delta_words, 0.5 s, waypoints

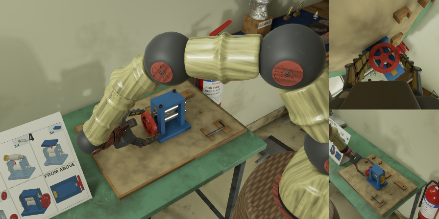R -77 796 835, 56 45 70, -46 -54 71, 95. Base. Camera 880, -1 65 76, 100 2 0

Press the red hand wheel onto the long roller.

R right 1 tipaway 0 open 19
